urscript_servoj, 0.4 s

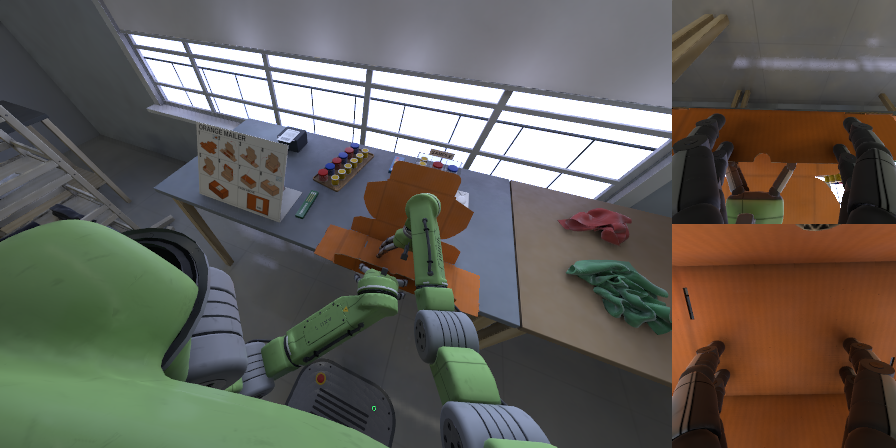R joints -21 20 31 54 53 -137 -18, 552 -15 795, -5 0 -100, -2 100 0, 126, tips 19 -74 147, 18 74 147, -18 75 146, -18 -75 146. L joints -41 -37 51 101 12 -107 -19, 426 26 838, 57 1 -82, -2 100 0, 126, tips 18 74 147, 18 -74 146, -18 -70 148, -18 69 148. Torso joints 650. Base. Camera 100 31 1491, 56 26 -79, 41 -91 0
servoj([-0.3613, 0.3554, 0.5398, 0.9394, 0.9239, -2.3962, -0.3129]) # right
rq_move(0) # right
set_thumb([0.019, -0.074, 0.147]) # right
set_index([0.018, 0.074, 0.147]) # right
set_middle([-0.018, 0.075, 0.146]) # right
set_ring([-0.018, -0.075, 0.146]) # right
servoj([-0.7118, -0.6388, 0.8846, 1.7676, 0.2033, -1.8656, -0.3319]) # left
rq_move(0) # left
set_thumb([0.018, 0.074, 0.147]) # left
set_index([0.018, -0.074, 0.146]) # left
set_middle([-0.018, -0.070, 0.148]) # left
set_ring([-0.018, 0.069, 0.148]) # left
set_torso([0.650])
set_base([0.000, 0.000, 0.0000])

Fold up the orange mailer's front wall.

servoj([-0.3688, 0.3003, 0.5310, 1.0090, 0.8634, -2.3297, -0.3560]) # right
set_thumb([0.019, -0.074, 0.146]) # right
set_middle([-0.018, 0.065, 0.149]) # right
set_ring([-0.018, -0.064, 0.149]) # right
servoj([-0.4321, -0.6367, 1.0667, 1.7194, 0.7578, -2.2728, -0.2292]) # left
set_index([0.018, -0.074, 0.147]) # left
set_middle([-0.018, -0.073, 0.147]) # left
set_ring([-0.018, 0.073, 0.146]) # left
set_torso([0.653])
set_base([0.000, 0.000, 0.0002])
